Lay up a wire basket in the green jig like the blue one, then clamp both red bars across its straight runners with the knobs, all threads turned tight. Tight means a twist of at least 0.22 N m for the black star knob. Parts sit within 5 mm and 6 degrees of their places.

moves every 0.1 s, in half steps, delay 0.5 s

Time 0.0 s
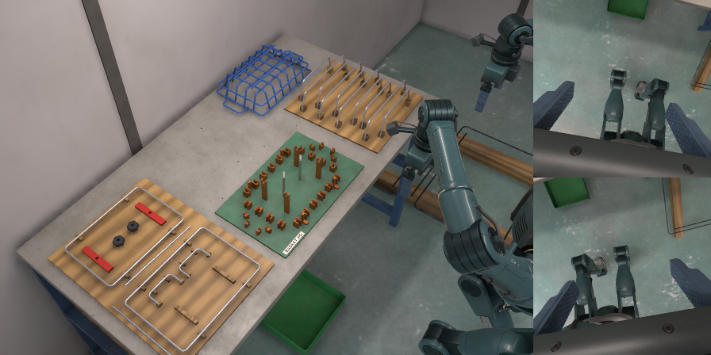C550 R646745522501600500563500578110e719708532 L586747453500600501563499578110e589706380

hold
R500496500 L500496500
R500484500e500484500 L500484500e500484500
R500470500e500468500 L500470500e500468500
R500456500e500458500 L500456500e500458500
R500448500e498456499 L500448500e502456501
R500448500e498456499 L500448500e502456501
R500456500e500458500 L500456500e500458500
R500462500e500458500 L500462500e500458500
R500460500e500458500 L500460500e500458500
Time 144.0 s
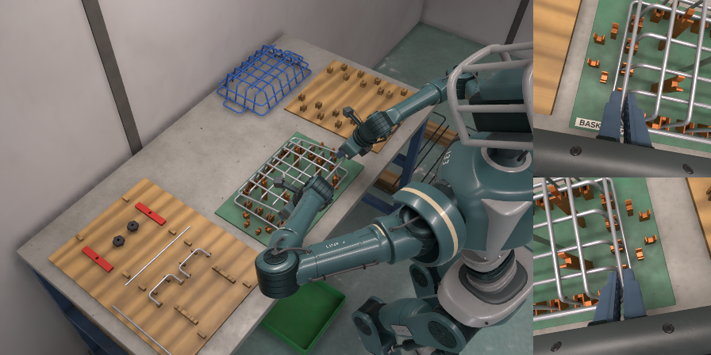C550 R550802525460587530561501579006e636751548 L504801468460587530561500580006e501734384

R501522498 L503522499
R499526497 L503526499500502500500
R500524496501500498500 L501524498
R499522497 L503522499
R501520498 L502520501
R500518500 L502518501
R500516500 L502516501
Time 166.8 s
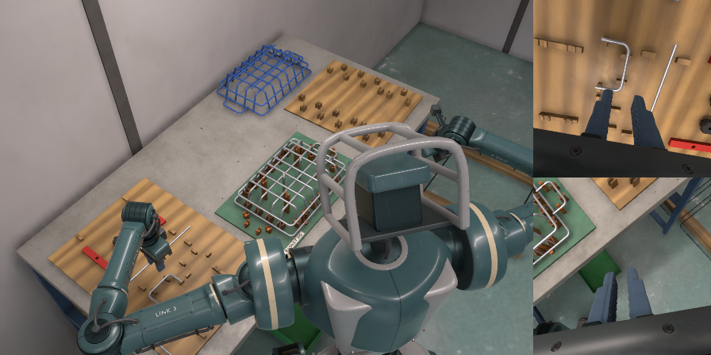C550 R601780503478587545590500544013e673736433 L421798425500600500422500563024e419738350

hold
hold
hold
hold
L499498502
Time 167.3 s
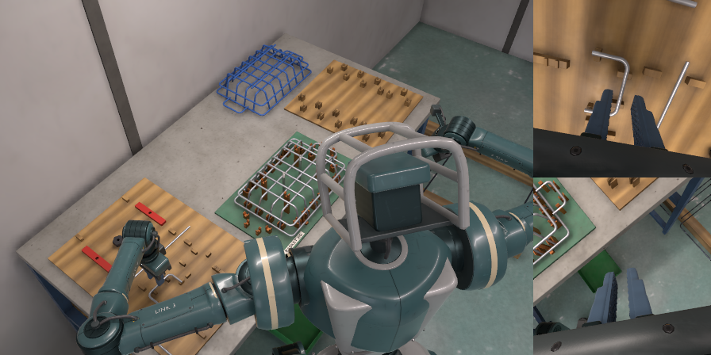C550 R601780503478587545590500544013e673736433 L419810423500600501421500561024e419737350

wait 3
L502516501
L502530501
L502534501
L500530500
L500524500
L500518500
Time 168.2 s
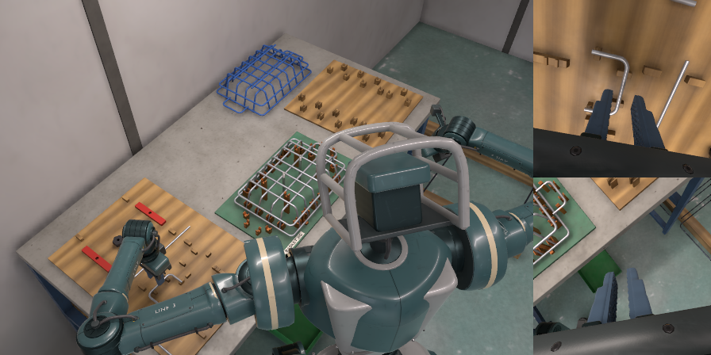C550 R601780503478587545590500544013e673736433 L419810424500600501421500561024e419737351

L500510500
hold
hold
L500500500500500500476
hold
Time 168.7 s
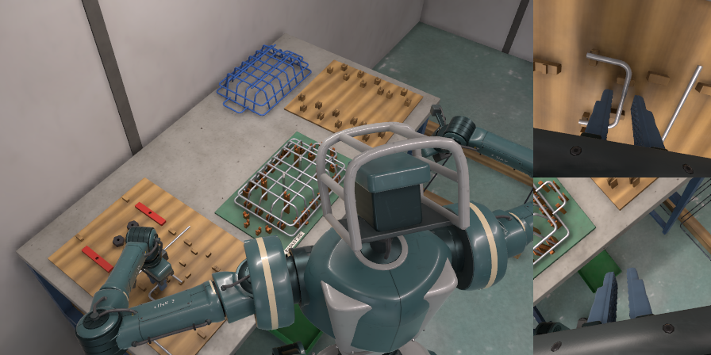C550 R601780503478587545590500544013e673736433 L420818424500600501421500561024e418737354

hold
hold
hold
hold
L500496500
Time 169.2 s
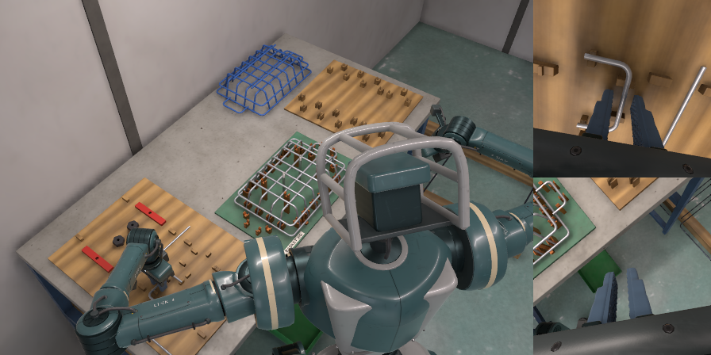C550 R601780503478587545590500544013e673736433 L420819424500600501421500561014e418737354

L500482500
L500464500
L500442500
L500426500e508510482
L502410501e507510485
L505404504500498500500e503506493
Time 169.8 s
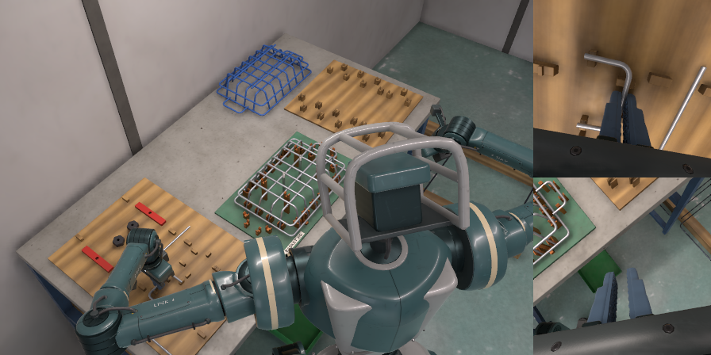C550 R601780503478587545590500544013e673736433 L419818424500600500421500561005e418737353

L515420511500486500500e498502505
L527440519498474499500
L538460528498466499500
L546474534500464500500
L550486536500464500500
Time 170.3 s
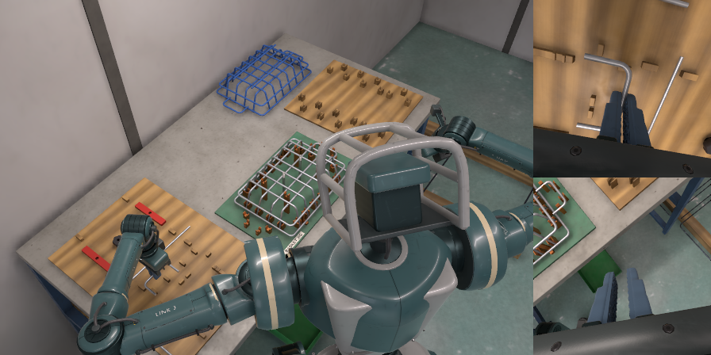C550 R601780503478587545590500544013e673736433 L420799424500600501421499561005e419738349

L552492536500464500500
L551496538500464500500
L551498538500464500500
L552500536501464498500
L553500537501462498500
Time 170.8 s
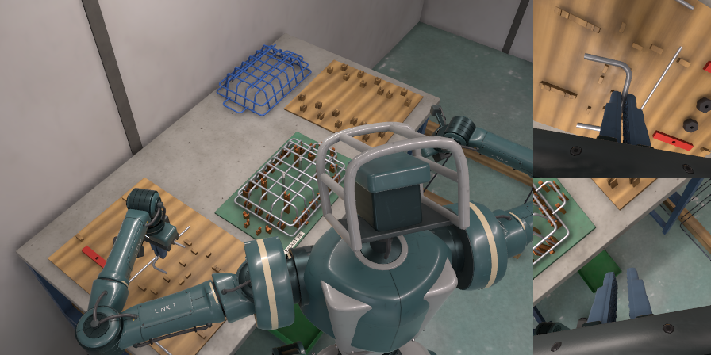C550 R601780503478587545590500543013e673736433 L428787429500600501409500541005e417737355

L551500538500462500500
L551500538500464500500
L553500537500464500500
L552500536500464500500e505482562
L551500538502464501500
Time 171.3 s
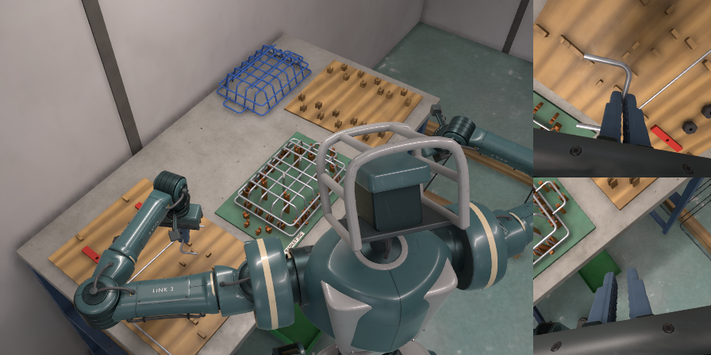C550 R601780503478587545590500543013e673736433 L441786439500600500400500509005e414733370

L551500538502462501500
L552502536501462498500
L552502536501464498500
L551504538500464500500
L551508538500464500500
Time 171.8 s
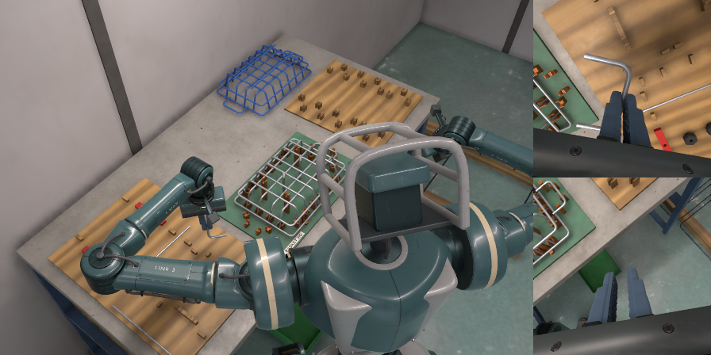C550 R601780503478587545590500543013e673736433 L456786451500600500404500472005e415728391

L550516536500464500500
L546524534501464498500e526498554
L540540529503468499500
L530558522502474501500
L515578511500484500500
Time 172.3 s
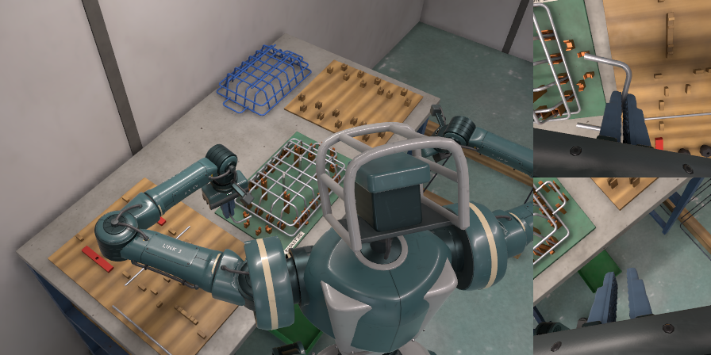C550 R601780503478587545590500543013e673736433 L469786460499600500417500444005e419727405

L505588504
L500578500
L500558500
L501532498
hold
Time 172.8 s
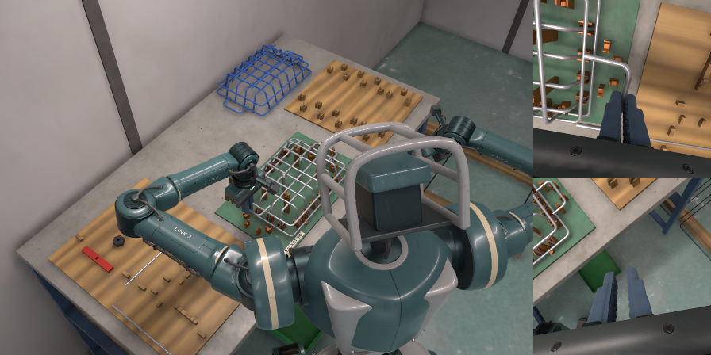C550 R601780503478587545590500543013e673736433 L481797469499600500438500421005e427730420

hold
hold
L502506505497500501500
L505514509497500503500
L506518507497500503500e515504520
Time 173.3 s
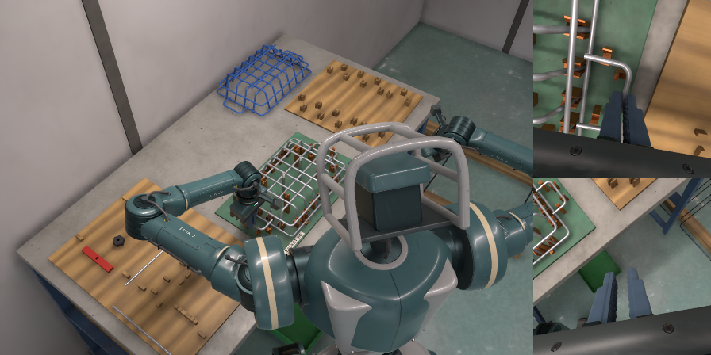C550 R601780503478587545590500544013e673736433 L481813469500600501439500421005e427736421

L501518503e507498510
L500516500e503502503
L500512500
L500508500
hold
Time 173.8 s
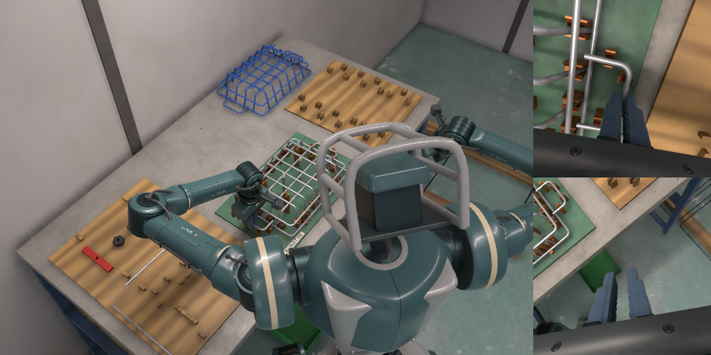C550 R601780503478587545590500543013e673736433 L482815470498600498439498421005e429737424

hold
hold
hold
hold
L501500498
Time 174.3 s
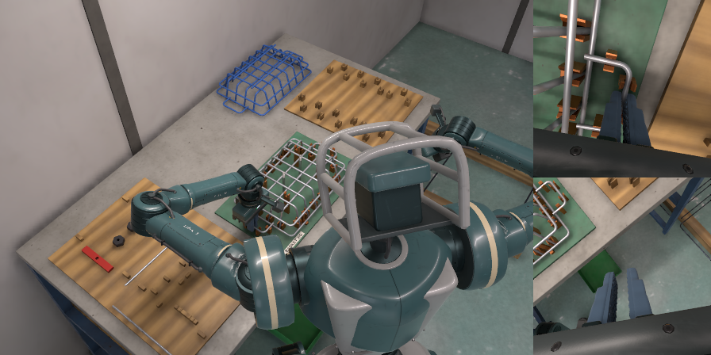C550 R601780503478587545590500544013e673736433 L481818470498600499439498420005e430738425

hold
hold
hold
L500502500500500500519
hold
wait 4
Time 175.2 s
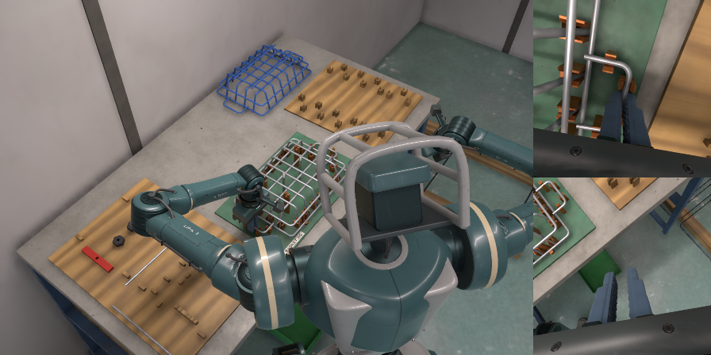C550 R601780503478587545590500544013e673736433 L482818470498600499439498420005e430738425

L500486500
L500464500
L498436499
L500414500
L496404500500502500500
L492406499500508500500
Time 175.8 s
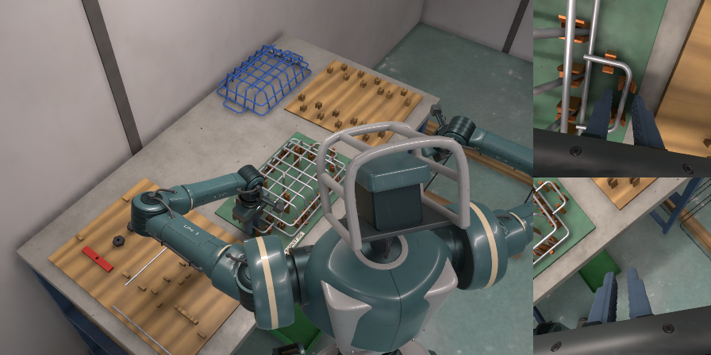C550 R601780503478587545590500544013e673736433 L482818470498600498439498421024e430737424

L479422493500518500500
L466444489498528499500
L452464485498534499500
L446478484500538500500
L443488481500538500500e477496450
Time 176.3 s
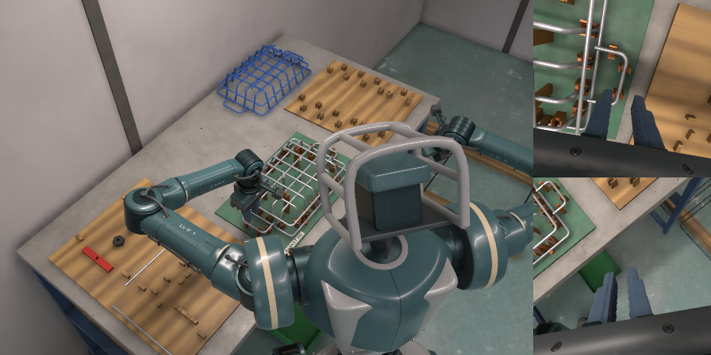C550 R601780503478587545590500544013e673736433 L481798470498600499438498421024e427729421

L441494480500538500500e477500448
L440496482500538500500e478502446
L440500482500538500500
L440500482500536500500
L440500482500536500500
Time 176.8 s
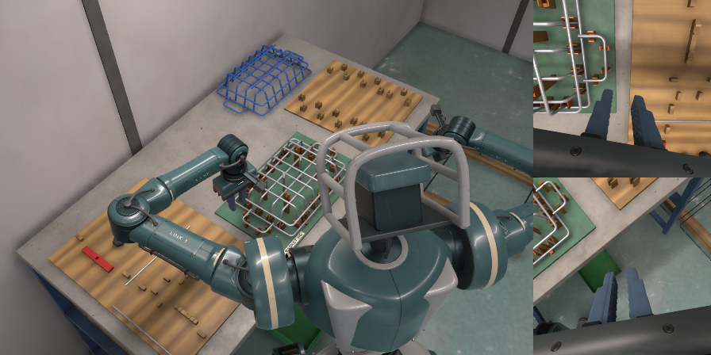C550 R601780503478587545590500544013e673736433 L472786466498600499421498439024e422726412

L440500482500538500500
L439502479500538500500
L439500479500538500500
L440500482500538500500
L442502483500538500500
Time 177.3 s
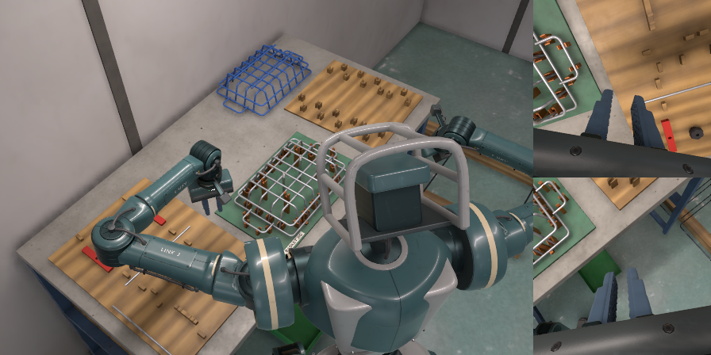C550 R601780503478587545590500544013e673736433 L454785461499600500404499473024e416728395

L442502483500538500500
L440506482500538500500
L441512480500538500500
L445520482500538500500
L448528483500538500500
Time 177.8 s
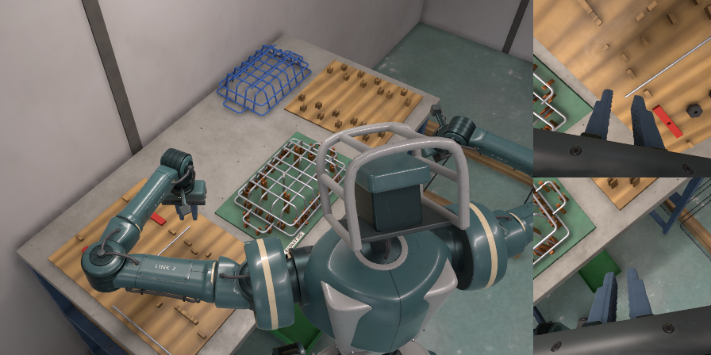C550 R601780503478587545590500544013e673736433 L438786455499600501400499508024e414730384

L456538487500538500500
L464546488500538500500
L475552493500530500500
L485556495500516500500
L493542497500506500500
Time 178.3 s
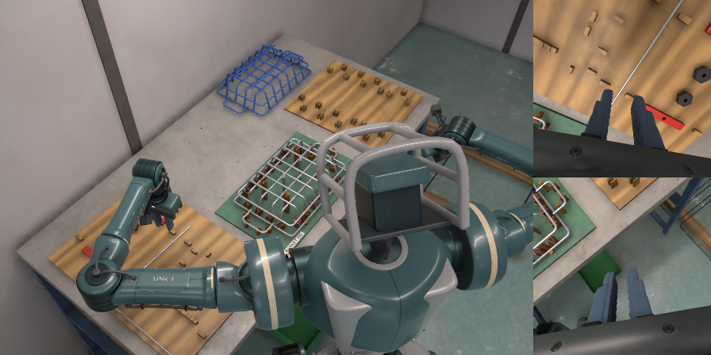C550 R601780503478587545590500544013e673736433 L424788451500600501408499539024e414732376

L498520499
hold
hold
hold
hold
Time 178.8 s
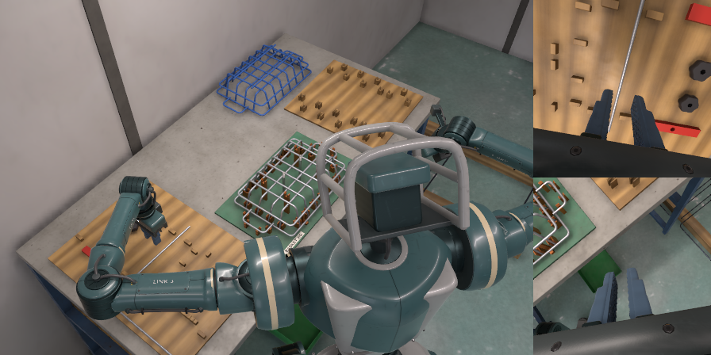C550 R601780503478587545590500544013e673736433 L415802448500600500422500563024e414734374

L500518500
L502536501
L501544503
L499542502
L500540500
L500536500
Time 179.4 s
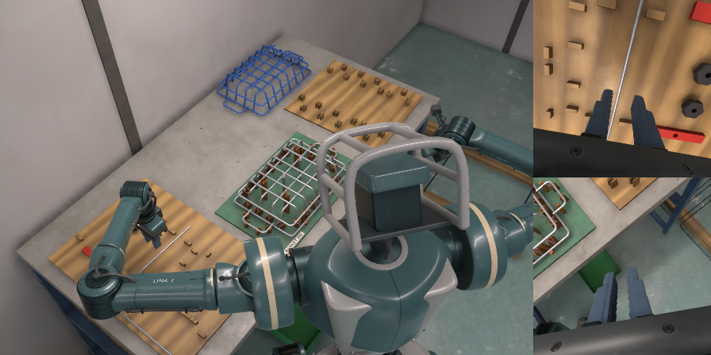C550 R601780503478587545590500544013e673736433 L415805448500600501423500563024e414734375

L500530500e499500513
L500524500e498496510
L500520500
L500516500
L501510498
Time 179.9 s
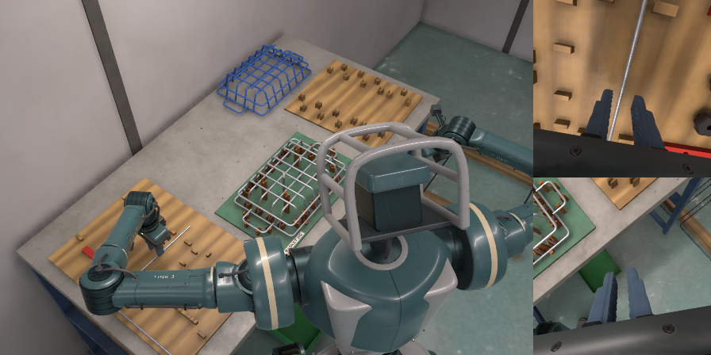C550 R601780503478587545590500544013e673736433 L415816448500600500422500563024e414736378

hold
hold
L500504500500500500477
hold
hold
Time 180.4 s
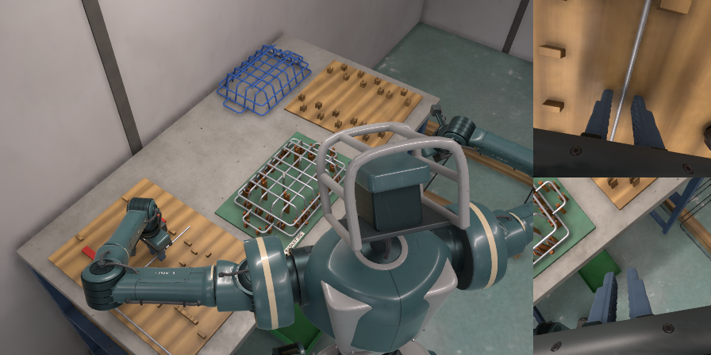C550 R601780503478587545590500544013e673736433 L415820448500600501422500563024e414736380

hold
hold
hold
L498494499
L498478499
L499454502
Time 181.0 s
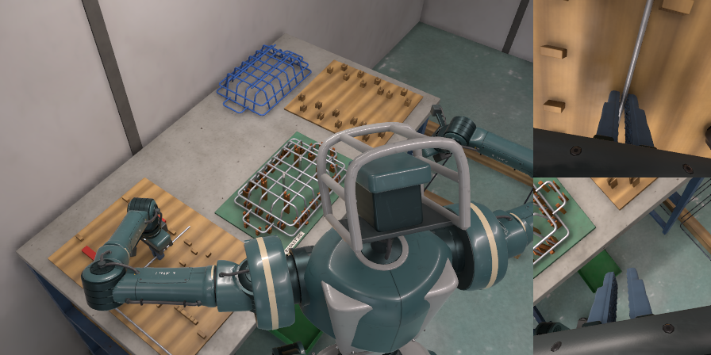C550 R601780503478587545590500544013e673736433 L415820448500600501422500563006e414736380

L502432501
L500416500
L500404500
L510404507
L530412516
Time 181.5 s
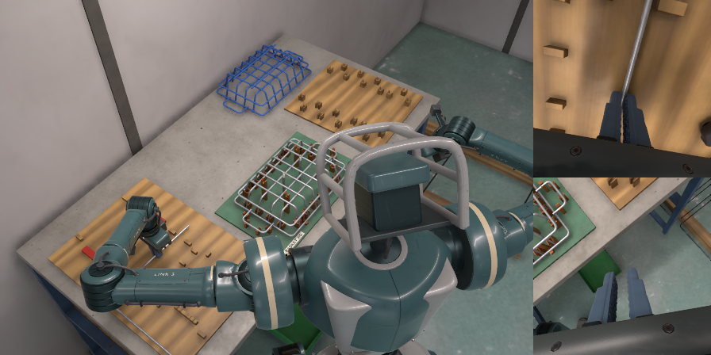C550 R601780503478587545590500544013e673736433 L415816448500600501423499563005e414735378

L554432527
L575458538498498499500
L587480546e504480563
L590492547
L590496547
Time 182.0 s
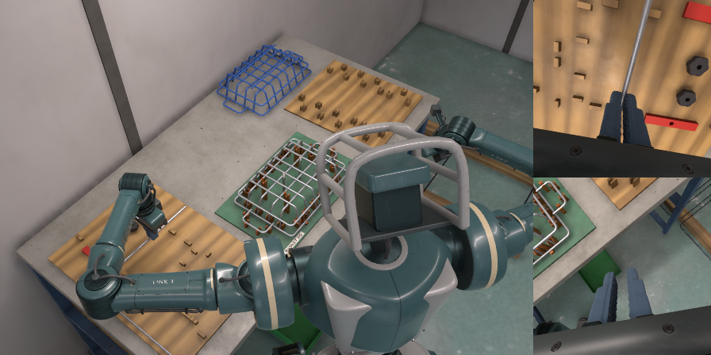C550 R601780503478587545590500543013e673736433 L418792450500600501422499563005e414733375

L591500546500500500500
L591502546
L591502546
L590500547
L592500548500498500500e536484580
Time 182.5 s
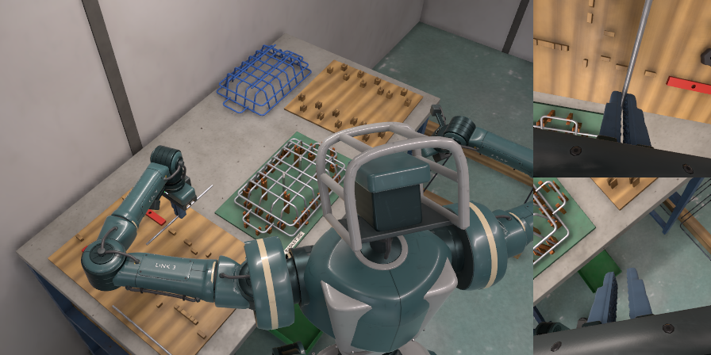C550 R601780503478587545590500543013e673736433 L438786460500600500422500562005e415729387

L592500548
L590498547
L591500546
L591500546503500499500
L590500547
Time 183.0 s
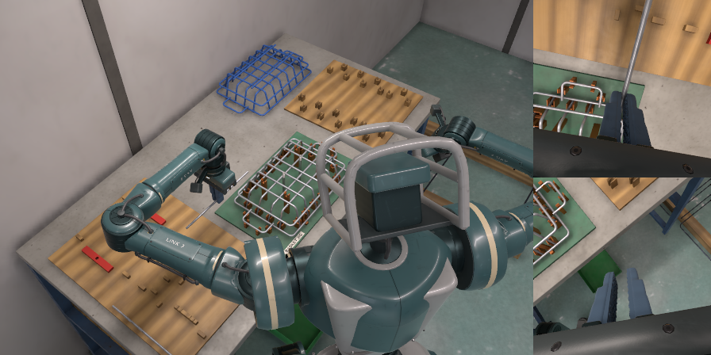C550 R601780503478587545590500543013e673736434 L465786474500600500422500562005e423726413

L590500547
L590500547500498500500e574494560
L591502546
L589508545
L586516543
